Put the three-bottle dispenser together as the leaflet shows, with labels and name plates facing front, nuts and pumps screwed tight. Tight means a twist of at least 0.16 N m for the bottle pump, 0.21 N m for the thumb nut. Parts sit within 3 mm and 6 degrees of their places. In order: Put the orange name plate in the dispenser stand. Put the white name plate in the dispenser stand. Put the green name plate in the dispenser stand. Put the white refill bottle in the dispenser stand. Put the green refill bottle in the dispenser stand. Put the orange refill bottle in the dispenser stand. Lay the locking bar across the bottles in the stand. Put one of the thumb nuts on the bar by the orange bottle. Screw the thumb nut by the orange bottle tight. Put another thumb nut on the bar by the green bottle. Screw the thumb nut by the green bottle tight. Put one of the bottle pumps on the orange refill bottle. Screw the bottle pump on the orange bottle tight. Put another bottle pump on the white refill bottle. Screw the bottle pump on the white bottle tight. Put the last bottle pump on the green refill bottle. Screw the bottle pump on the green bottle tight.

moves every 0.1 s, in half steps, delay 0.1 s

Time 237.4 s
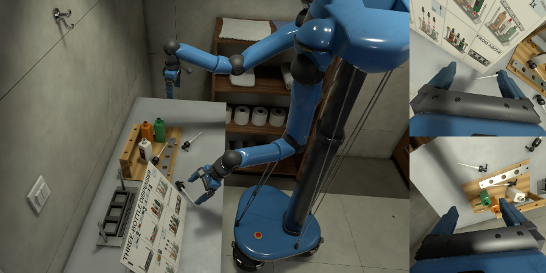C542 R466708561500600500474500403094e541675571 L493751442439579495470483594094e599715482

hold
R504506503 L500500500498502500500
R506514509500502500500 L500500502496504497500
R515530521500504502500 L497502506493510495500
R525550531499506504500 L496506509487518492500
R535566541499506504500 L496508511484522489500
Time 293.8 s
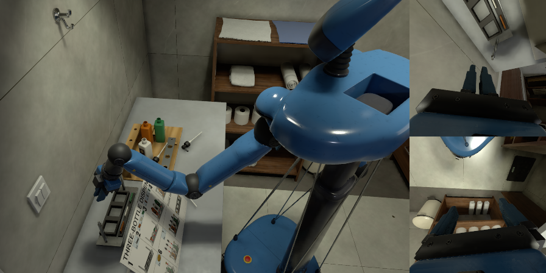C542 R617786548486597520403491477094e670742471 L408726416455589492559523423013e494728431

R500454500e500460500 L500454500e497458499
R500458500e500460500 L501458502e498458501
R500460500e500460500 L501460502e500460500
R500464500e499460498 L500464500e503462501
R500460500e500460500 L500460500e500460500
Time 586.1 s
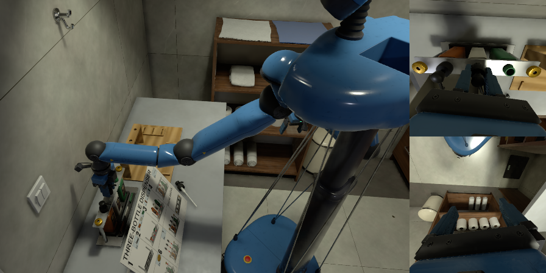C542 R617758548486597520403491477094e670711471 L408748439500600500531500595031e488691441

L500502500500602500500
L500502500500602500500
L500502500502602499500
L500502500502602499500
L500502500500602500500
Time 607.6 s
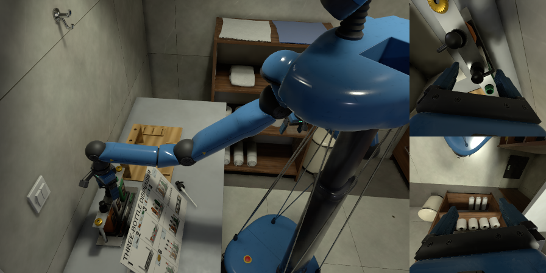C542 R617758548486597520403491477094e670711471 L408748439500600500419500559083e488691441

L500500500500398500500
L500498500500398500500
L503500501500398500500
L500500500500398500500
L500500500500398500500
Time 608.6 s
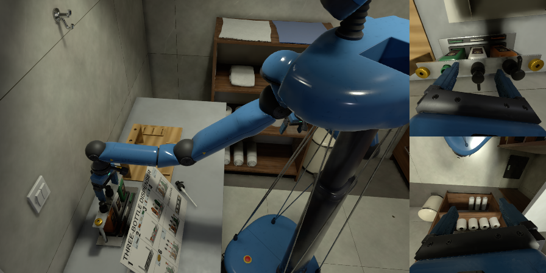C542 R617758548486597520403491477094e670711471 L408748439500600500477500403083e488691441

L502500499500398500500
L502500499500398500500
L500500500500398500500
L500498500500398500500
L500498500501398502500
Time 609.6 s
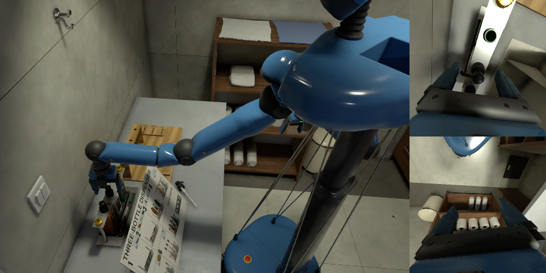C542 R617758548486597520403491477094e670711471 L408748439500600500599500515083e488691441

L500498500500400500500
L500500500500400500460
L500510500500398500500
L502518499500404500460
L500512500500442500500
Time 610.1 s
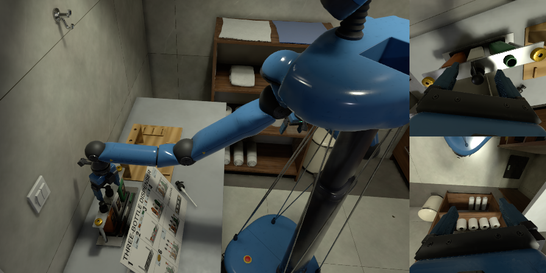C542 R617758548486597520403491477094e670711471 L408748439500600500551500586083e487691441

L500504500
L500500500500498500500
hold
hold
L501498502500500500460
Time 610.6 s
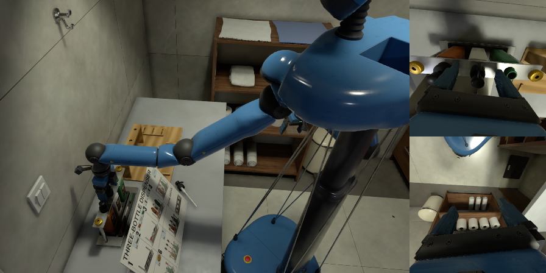C542 R617758548486597520403491477094e670711471 L408751439500600500518500598076e487691441

L501498502500500500460
L500500500500500500472
hold
hold
hold
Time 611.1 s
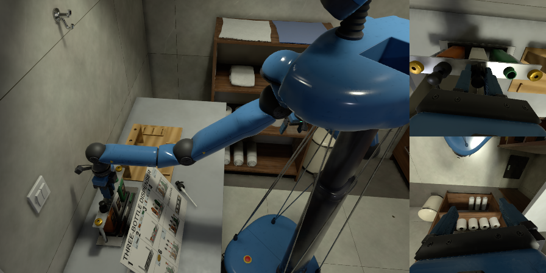C542 R617758548486597520403491477094e670711471 L408751439500600500518500598031e487691441

L500500500498544501490
L500500500498588501500
L500500500500602500500
L499500498500604500500
L499500498501604502500
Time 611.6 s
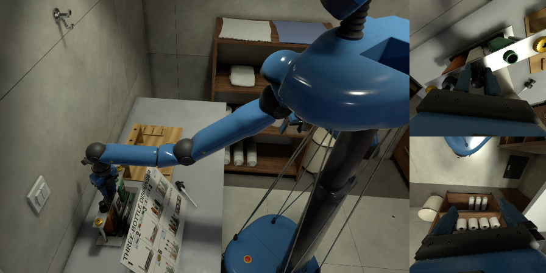C542 R617758548486597520403491477094e670711471 L408751439501600500572500569031e487691441

L500500500501604502500
L500500500501604502500
L498500501500602500500
L498500501500602500500
L500500500501604502500
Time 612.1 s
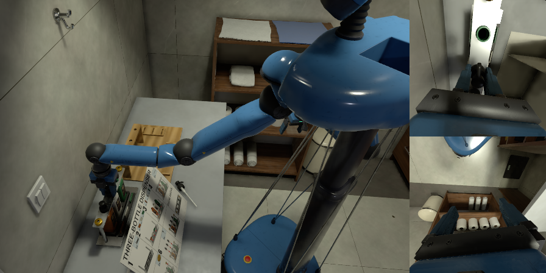C542 R617758548486597520403491477094e670711471 L408751439501600500597499477031e487691441

L500500500501604502500
L498500501501604502500
L498500501500604500500
L498500501500600500500
L500500500503582501500
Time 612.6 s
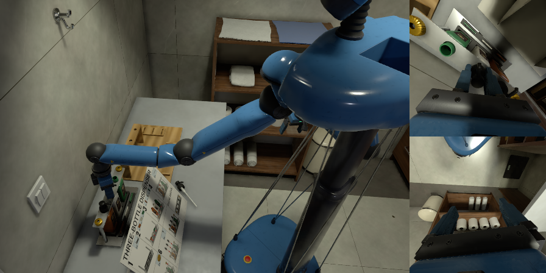C542 R617758548486597520403491477094e670711471 L408751439500600499534499406031e488691441

L500500500503562501500
L501500502500554500500
L499500503500552500500
L500500500502552499500
L500500500502552499500
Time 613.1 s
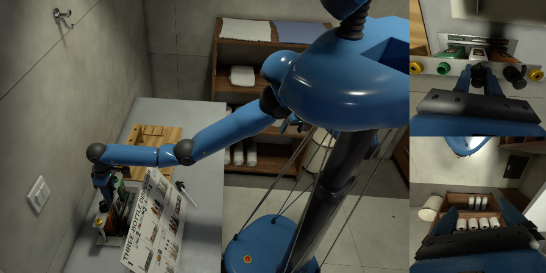C542 R617758548486597520403491477094e670711471 L408751439500600499477499403031e488691441

L500500500500552500500
L500500500500550500500
L501500502500532500500
L500500500500512500500
L500500500
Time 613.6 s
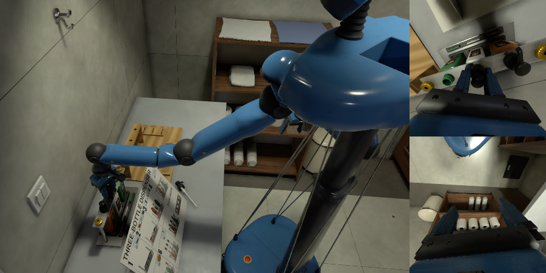C542 R617758548486597520403491477094e670711471 L408751439500600500444500417031e488691441

hold
hold
L500500500500502500512
hold
hold
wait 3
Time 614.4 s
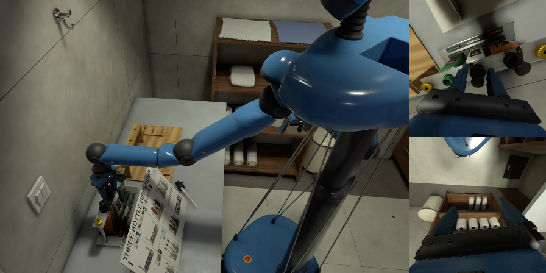C542 R617758548486597520403491477094e670711471 L408751439500600500443500418043e488691441

L500498500500480500500
L500498500500444500500
L500500500500420500500
L500500500500412500500
L500500500500412500500
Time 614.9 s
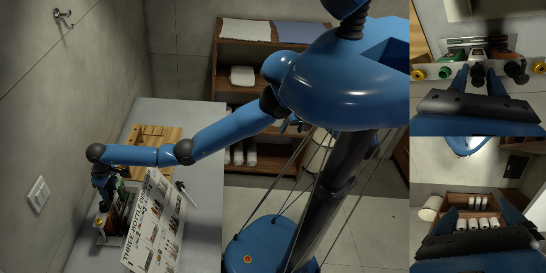C542 R617758548486597520403491477094e670711471 L408751439500600500476500403043e487691441

L500498500500412500500
L500498500500432500500
L500500500500468500500
hold
hold
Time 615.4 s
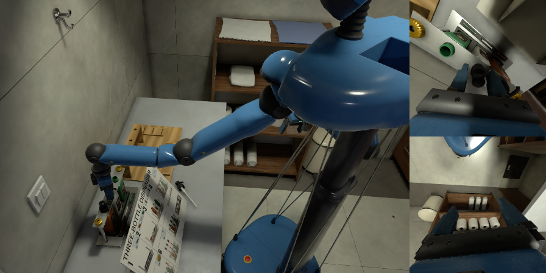C542 R617758548486597520403491477094e670711471 L408751439500600500540500408043e487691441

L500498500500500500460
L502498499500500500460
L500498500500500500460
hold
L500500500
L502500499500500500468
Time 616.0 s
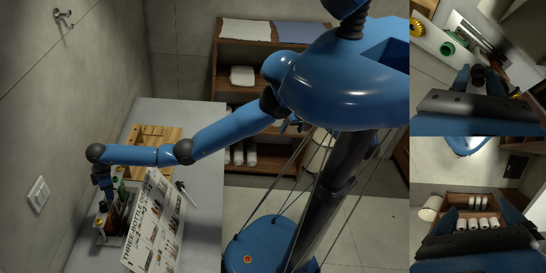C542 R617758548486597520403491477094e670711471 L408751439501600500540500409032e487691441

hold
hold
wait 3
L501500502
hold
hold
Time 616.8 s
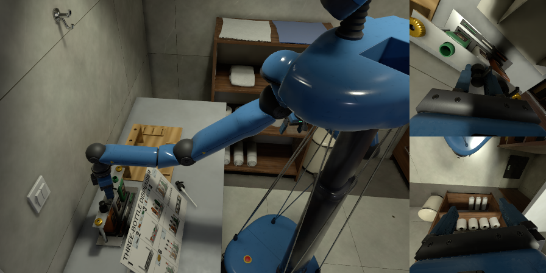C542 R617758548486597520403491477094e670711471 L408751439500600500541500409031e487691441

hold
L500500500500520500500
L500500500500540500500
L500500500500546500500
L500500500500548500500
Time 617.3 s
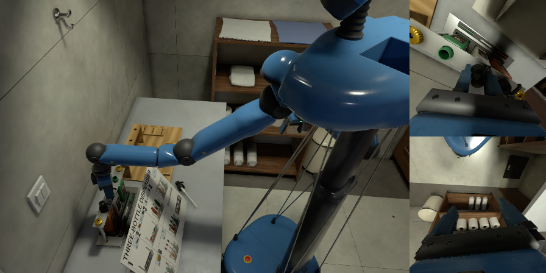C542 R617758548486597520403491477094e670711471 L408751439500600500527500404032e487691441

L500500500500548500500
L500500500500546500500
L500500500500548500500
L500500500500546500500
L500500500500528500500
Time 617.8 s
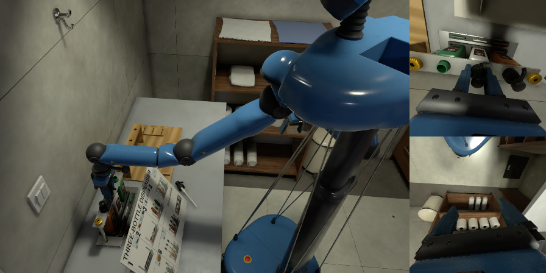C542 R617758548486597520403491477094e670711471 L408751439500600500484500401032e488691441

hold
hold
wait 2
L500500500500496500500
L500500500500490500513
L500500500500490500500
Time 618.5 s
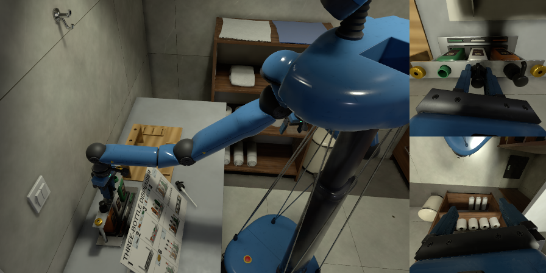C542 R617758548486597520403491477094e670711471 L408751439500600500474500403031e488691441

hold
hold
hold
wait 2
L500486500
L501468502501502502500
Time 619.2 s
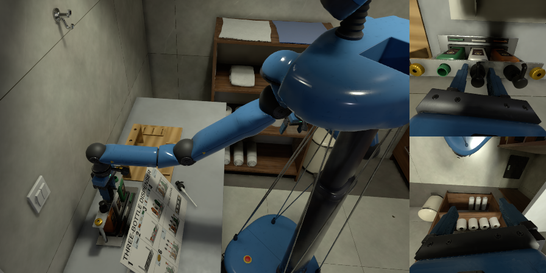C542 R617758548486597520403491477094e670711471 L408751439500600500478500402044e488691441

L504442505500504513500
L511424510498506523500
L525426521497510528500
L537434531497512532500
L548442542497514537500
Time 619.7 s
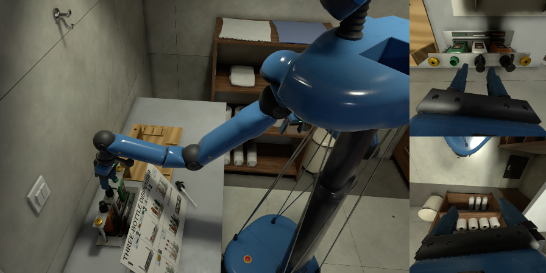C542 R617758548486597520403491477094e670711471 L409737440488599499475496403044e496700442

L561452551499516540500
L573462561500518542500
L581474568502520541500
L588484571504522538500
L594492573505524531500
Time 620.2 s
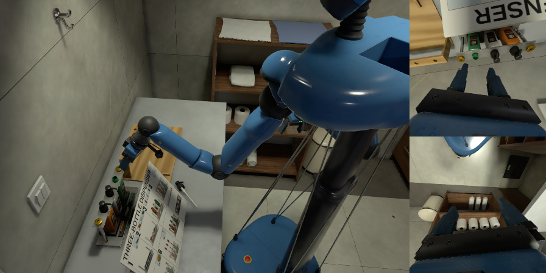C542 R617758548486597520403491477094e670711471 L425723454452588502464483408044e523718447

L597500576504526522500
L600508577502526508500
L602520576500524496500
L598540569496522482500
L586562557488522470500
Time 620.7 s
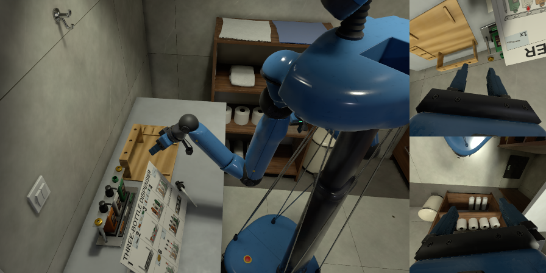C542 R617758548486597520403491477094e670711471 L455724477439577518446477419044e552726445

L560590534478520462500
L535610508470516459500
L523614492468514455500
L523612483467514453500
L523610478467512453500
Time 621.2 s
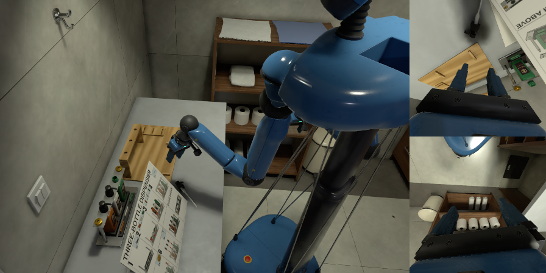C542 R617758548486597520403491477094e670711471 L470749483473596507427484433044e551725447

L522602476471510456500
L519582480479508464500
L517562483485504474500
L510542489491502485500
L506524493494502492500
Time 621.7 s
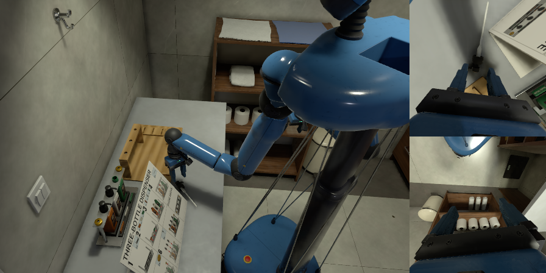C542 R617758548486597520403491477094e670711471 L475774478509598484418498442044e541724452

L503510496
hold
hold
hold
hold
L502506499
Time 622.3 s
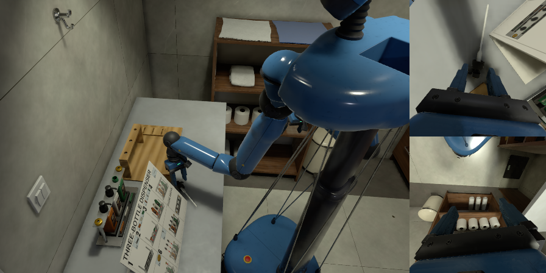C542 R617758548486597520403491477094e670711471 L476777477513598482418500443044e540723452

L502516499500498500500
L505530496
L506538493
L506536493
L502528495500500500500
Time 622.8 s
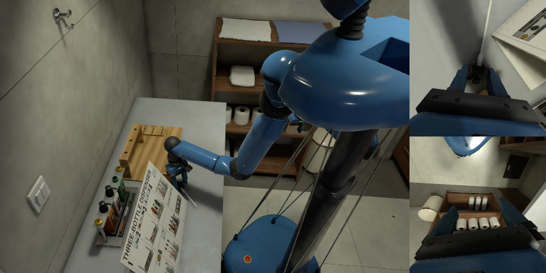C542 R617758548486597520403491477094e670711471 L477785476513597482418500442044e541724452

L502518495
L501510497
hold
L500500500
L500500500500500500475
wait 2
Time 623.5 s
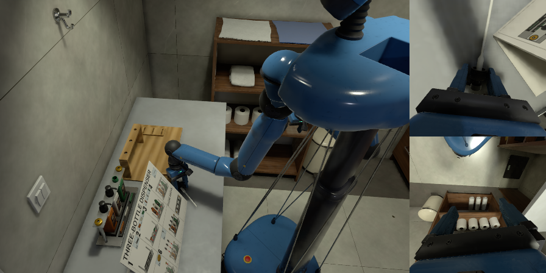C542 R617758548486597520403491477094e670711471 L478788475513597482418500442044e542724451

hold
hold
hold
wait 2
L499488503
L494472507499498503500
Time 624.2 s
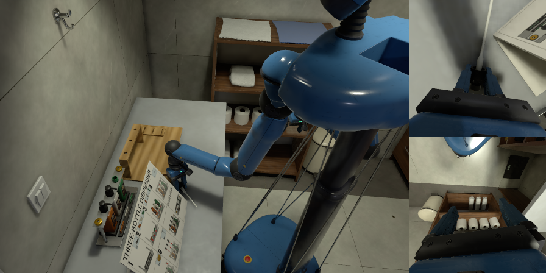C542 R617758548486597520403491477094e670711471 L478788475513597482418500442031e542724451

L483454521496490511500
L471438533491484519500
L464424541488476530500
L461418538488470536500
L455418517491468542500
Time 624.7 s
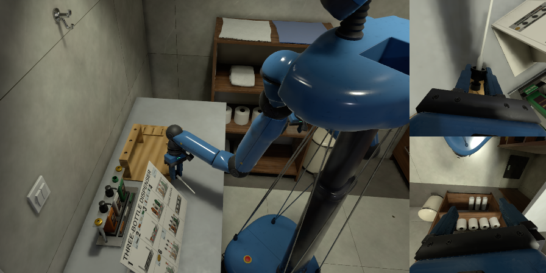C542 R617758548486597520403491477094e670711471 L472774482501597477427485433031e540723454

L450422492491468546500
L441428477494466549500
L434434467497466550500
L430438464500468551500
L429440467503470554500
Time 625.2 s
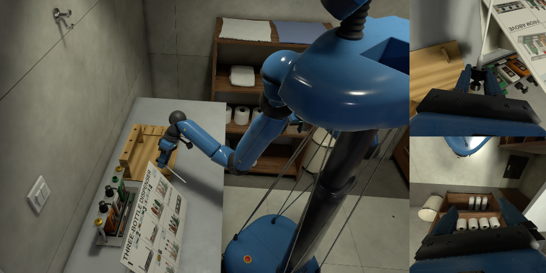C542 R617758548486597520403491477094e670711471 L455752479465587465470454416031e539723457

L429440467506472555500
L429440467508474556500
L429438467511476557500
L429438467515480555500
L427438468516482554500
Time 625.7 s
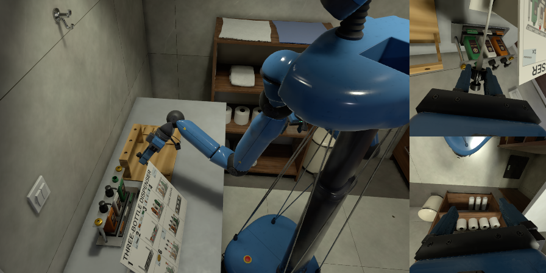C542 R617758548486597520403491477094e670711471 L435735469436564458517458411031e538723456

L427436466516484554500
L424434465518488553500
L424436465519492551500
L435446469517496541500
L446458474512498530500
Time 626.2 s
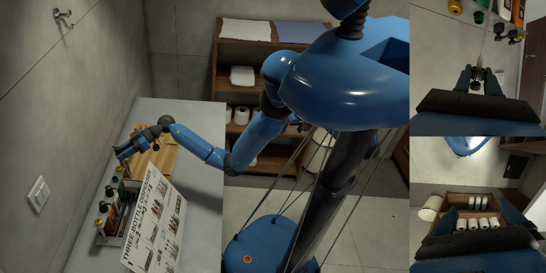C542 R617758548486597520403491477094e670711471 L415717460417535457542489410031e534722454

L462476480508498518500
L477490489505500511500
L489498494
hold
hold
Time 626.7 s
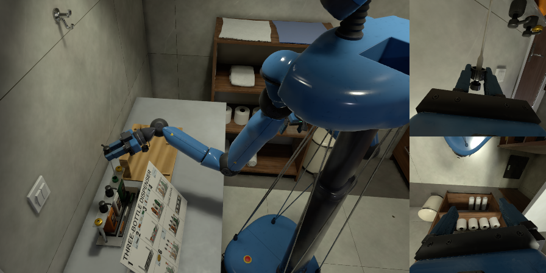C542 R617758548486597520403491477094e670711471 L407712456413526458544500410031e530720454

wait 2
L500504500501500502500
L500510500499500503500
L500514500
L500518500
L500532500
